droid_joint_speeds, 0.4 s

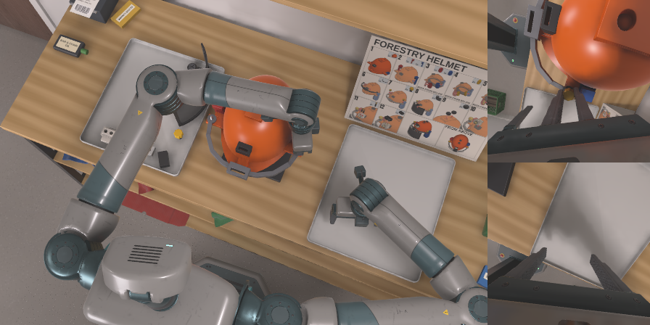R joints 71 72 -79 133 -99 89 46, 425 -361 98, 0 0 -100, 25 -97 0, 111. L joints 97 -3 -89 83 97 -92 18, 548 -155 223, 0 0 -100, 93 36 0, 26. Torso joints 703. Base. Camera 28 -255 1657, 28 15 -95, 32 -95 -6

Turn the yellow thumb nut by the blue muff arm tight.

[0.00, 0.00, 0.00, 0.00, 0.00, 0.00, 0.00, 0.13, -0.05, 0.00, 0.06, 0.02, -0.06, -0.05, -2.10, 0.87, 0.001, 0.000, 0.000, 0.000]
